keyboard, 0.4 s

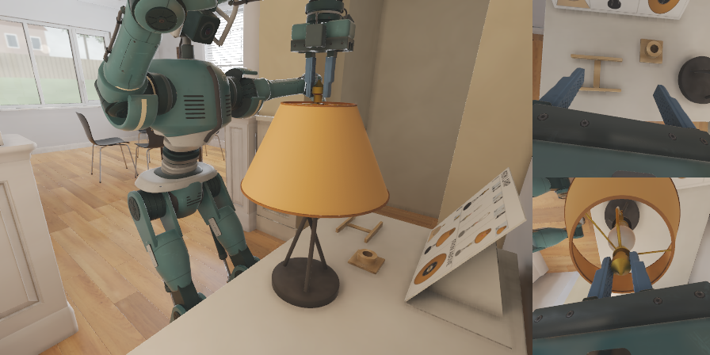R 105 6 579, 0 100 1, 86 1 -51, 25. L 267 253 854, 38 83 -41, -74 0 -67, 100. Base. Camera 473, 0 31 95, 100 -2 0

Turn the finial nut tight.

R> e47 j1 x6
